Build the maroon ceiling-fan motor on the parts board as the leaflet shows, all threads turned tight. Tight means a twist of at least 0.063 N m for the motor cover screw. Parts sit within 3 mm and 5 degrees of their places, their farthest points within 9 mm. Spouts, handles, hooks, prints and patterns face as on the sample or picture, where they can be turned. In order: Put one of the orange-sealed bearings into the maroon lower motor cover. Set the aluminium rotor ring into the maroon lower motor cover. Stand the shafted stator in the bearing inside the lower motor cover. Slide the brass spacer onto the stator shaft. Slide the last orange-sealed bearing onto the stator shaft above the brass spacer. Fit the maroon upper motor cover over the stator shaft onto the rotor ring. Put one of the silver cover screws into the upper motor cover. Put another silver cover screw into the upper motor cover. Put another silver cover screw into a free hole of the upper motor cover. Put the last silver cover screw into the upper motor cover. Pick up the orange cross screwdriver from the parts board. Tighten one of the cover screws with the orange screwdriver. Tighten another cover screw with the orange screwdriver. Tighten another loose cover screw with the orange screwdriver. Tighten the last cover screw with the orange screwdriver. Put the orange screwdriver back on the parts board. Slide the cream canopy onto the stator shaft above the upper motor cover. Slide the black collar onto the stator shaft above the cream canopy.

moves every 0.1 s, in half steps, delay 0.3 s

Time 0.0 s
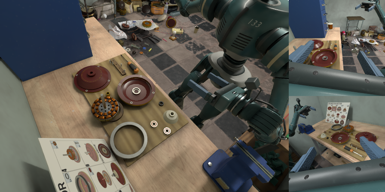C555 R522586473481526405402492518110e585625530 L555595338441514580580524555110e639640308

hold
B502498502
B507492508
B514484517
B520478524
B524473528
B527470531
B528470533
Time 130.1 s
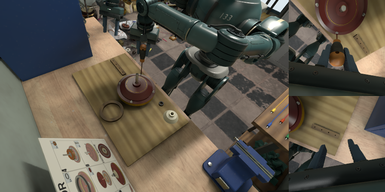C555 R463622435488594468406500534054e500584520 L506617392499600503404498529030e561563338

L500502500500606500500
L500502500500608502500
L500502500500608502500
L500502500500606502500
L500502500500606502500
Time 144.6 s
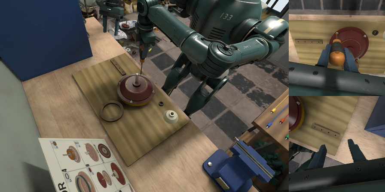C555 R463622435488594468406500534054e500583520 L506617392498600501548502413030e559573337

L500500500502394498500
L500500500502394498500
L500498498500392498500
L500498500500394498500
L500500502500394498500
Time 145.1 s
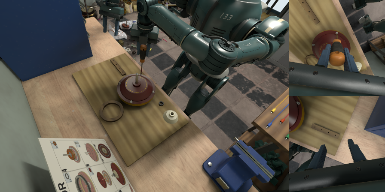C555 R463622435488594468406500534054e500583520 L506617392499600500600501495030e559571338

L500500500500392498500
L500500500500394500500e504482500
L502500500500394500500
L502500500500394498500
L500498500500394498500
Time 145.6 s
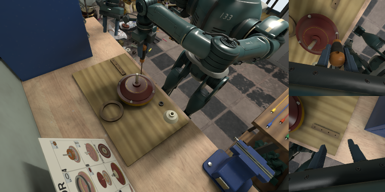C555 R463622435488594468406500534054e500583520 L506617392500600501556499583030e559569338

L498500500500394498500
L500500502502392498500
L500498502500392498500
L500500500500394498500
L500500500500402498500
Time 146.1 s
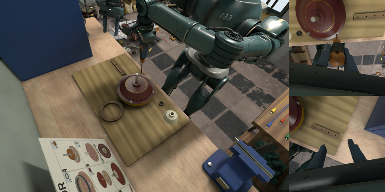C555 R463622435488594468406500534054e500583520 L506617392500600502459498591030e560565338

L500498498500440500500
L500500500500480500500
hold
L500500502500500500500
hold
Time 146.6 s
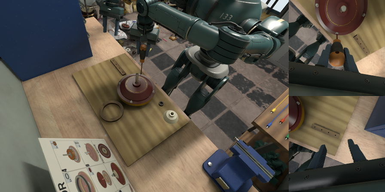C555 R463622435488594468406500534054e500583520 L506617392499600502404498527030e561561338

L500500500
L500504500
L500510500500506500500
L500508500500544500500
L500504500500586500500
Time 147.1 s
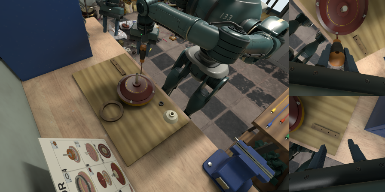C555 R463622435488594468406500534054e500583520 L506617392499600502403498526030e561561338

L500504500500604502500
L500504500502608502500
L500504500502610500500
L500504500500608500500
L500504500500608502500
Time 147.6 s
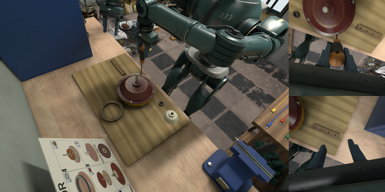C555 R463622435488594468406500534054e500583520 L506618392500600502438499578030e560564338

L500504500500608502500
L500504500500608502500
L500504500500610500500
L500504498500610500500
L500504498500608500500
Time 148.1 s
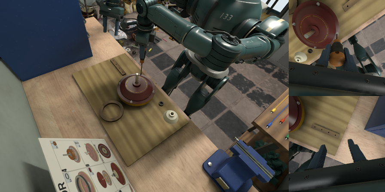C555 R463622435488594468406500534054e500583520 L506618392500600500535500594030e559568338

L500504498500608502500
L500504500500608502500
L498504500500608500500
L498504500500608500500
L500504500500608502500
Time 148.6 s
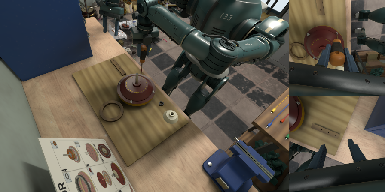C555 R463622435488594468406500534054e500583520 L506618392499600500598501518030e559571338

L500504500500608502500
L498504500500608502500
L498504500500604502500
L498504500500578502500
L498504500500550500500
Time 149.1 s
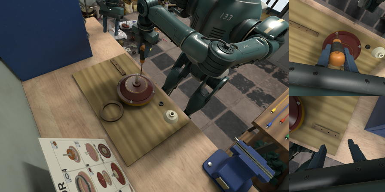C555 R463622435488594468406500534054e500583520 L506618392498600500567501425030e559573338

L498504500500538500500
L500504500502536502500
L500504500502538502500
L498504500500538502500
L498504500500536500500
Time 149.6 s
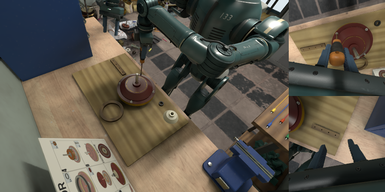C555 R463622435488594468406500534054e500583520 L506618392498600501513501401030e558574338

L498504500500534500500
L500504500500536502500
L500504500502536502500
L498504500502536500500
L498502500500534500500
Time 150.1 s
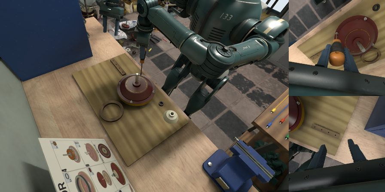C555 R463622435488594468406500534054e500583520 L506618392498600501479501402030e558575337

hold
L500500500
L500498500
L500496500502498500500
L500494500500496500500
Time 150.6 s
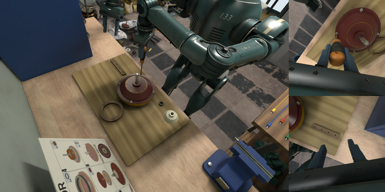C555 R463622435488594468406500534054e500583520 L506618392498600501455500411030e558575337

L500494500500488500500
L500496500500452500500
L500498500500414500500
L500500500500398498500
L500500500502394498500
L500500500502394500500
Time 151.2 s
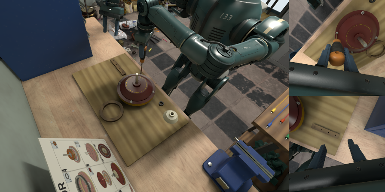C555 R463622435488594468406500534054e500583520 L506617392498600501472501404030e559574337

L500500498500394498500
L500500500500394498500
L500500500500394498500
L500498500500394498500
L500498500500394500500
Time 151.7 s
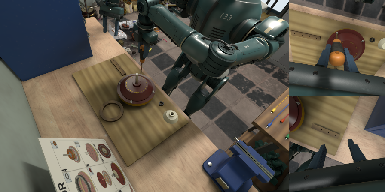C555 R463622435488594468406500534054e500583520 L506617392498600501565502424030e559573337

L500500500500394500500
L502500500502394498500
L500500500502394498500
L500500500500394498500e504484500
L500500500500394498500
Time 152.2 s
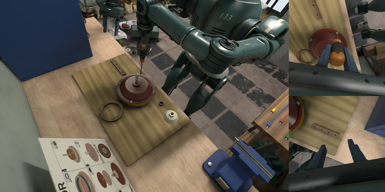C555 R463622435488594468406500534054e500583520 L506617392499600500599501516030e559570338

L500498500500394498500
L500498500500392498500
L500500500500394500500
L500500500500394500500
L500500500500394498500
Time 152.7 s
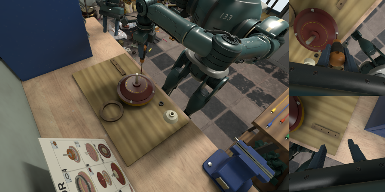C555 R463622435488594468406500534054e500583520 L506617392500600501538499592030e559567338

L500500502500394498500
L500500502500394498500
L502500500502394498500
L500498500502400498500
L500498500500438498500
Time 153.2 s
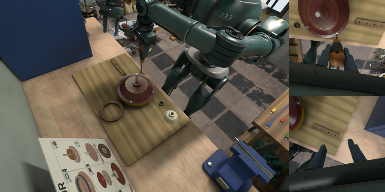C555 R463622435488594468406500534054e500583520 L506617392500600502441498581030e560564338

hold
L500500500500498500500
hold
hold
L500506500
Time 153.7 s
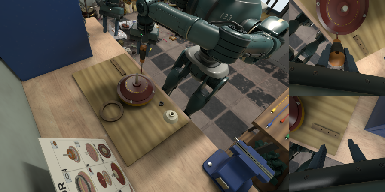C555 R463622435488594468406500534054e500583520 L506617392499600503403499526030e561561339

L498512498500506500500
L498508498500544502500
L500504500500586502500
L500504500500604502500
L500504500500608502500
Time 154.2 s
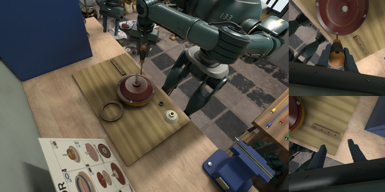C555 R463622435488594468406500534054e500583520 L506618392499600503404499527030e561562338

L500504500500608502500
L500504500500608502500
L500504500500608502500
L500504498500608502500
L498504498498608502500
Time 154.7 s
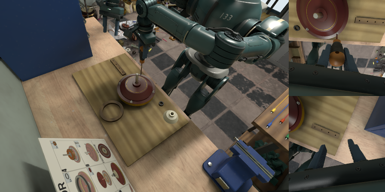C555 R463622435488594468406500534054e500583520 L506618392500600502464498593030e560566338

L498504498498610502500
L498504498498608502500
L498504498500608502500
L498504498500608502500
L498504498498608502500
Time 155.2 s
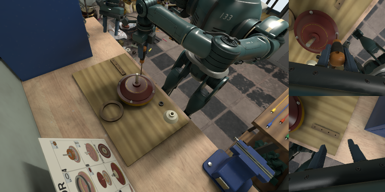C555 R463622435488594468406500534054e500583520 L506618392500600501562499579030e559569338

L500504500498608502500
L500504498498608502500
L498504498500608502500
L498504498500608502500
L498504498500608502500
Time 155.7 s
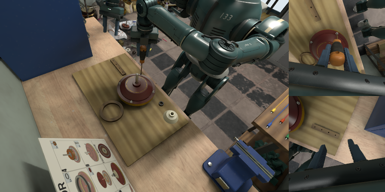C555 R463622435488594468406500534054e500583520 L506618392499600500599501488030e559572338

L498504500498604504500
L498504500498578502500
L498504498500550502500
L498504498500540502500
L498504500500538502500
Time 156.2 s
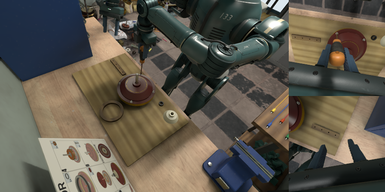C555 R463622435488594468406500534054e500583520 L506618392498600501542502409030e559574337

L498504500498536502500
L498504500498540502500
L498504498500566502500
L500502498500586502500
L500498500500556502500
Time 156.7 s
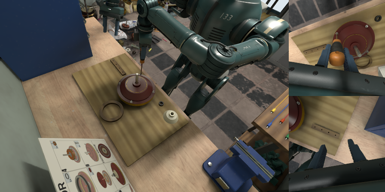C555 R463622435488594468406500534054e500583520 L506618392498600501503501400030e559575337

L500492500500506502500
L498492500500452500500
L500496500500412500500
L500500500500398498500
L500500500500394498500
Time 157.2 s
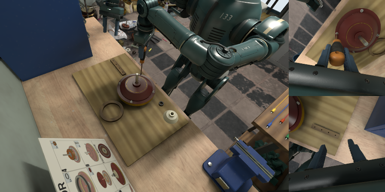C555 R463623435488594468406500534054e500583520 L506618392498600502459501409030e559575337

L500500500500394498500
L500500500500394500500
L500500500502394500500
L500498500502394498500
L500498498500394498500e502484502
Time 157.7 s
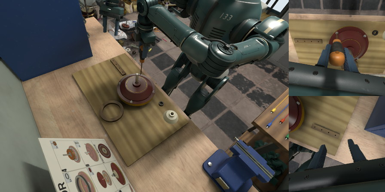C555 R463622435488594468406500534054e500583520 L506617392498600500549501413030e559573337

L502500500500394498500
L502500500500394498500
L500500500500394498500
L498500500500394500500
L500500500500394500500
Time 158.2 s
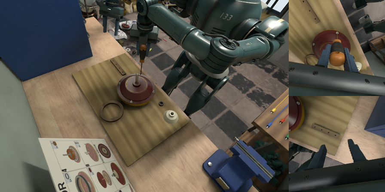C555 R463622435488594468406500534054e500583520 L506617392499600500600501496030e559570338

L502498500502394498500
L500498500502394498500
L500500500500392498500
L500500500500394498500
L500500500500394498500
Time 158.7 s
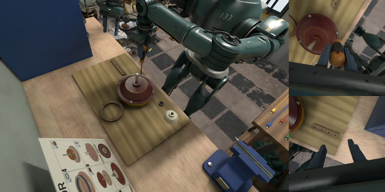C555 R463622435488594468406500534054e500583520 L506617392500600501556499583030e559568338

L500500500500394498500
L500498500500394498500
L500498500500392498500e506478503
L500500502500394498500
L500500502500402498500
